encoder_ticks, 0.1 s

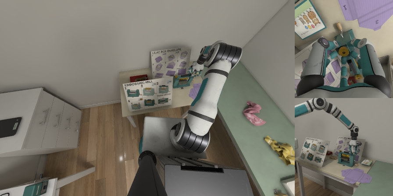R joints 20 57 71 0 52 -136, 681 -225 151, 0 0 -100, -44 90 0, 39, tips 0 -27 146, 27 -9 147, 16 22 146, -17 23 147, -27 -8 147. Torso joints 816. Base. Camera 6 189 921, 44 3 -90, 6 -100 0
2275,2696,2858,2047,2640,499,39,0,-27,146,27,-9,147,16,22,146,-17,23,147,-27,-8,147,816,0,0,2048

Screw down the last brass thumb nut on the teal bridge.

2276,2694,2861,2048,2636,216,39,0,-27,146,25,-8,147,16,22,146,-15,22,147,-25,-8,147,816,0,0,2048
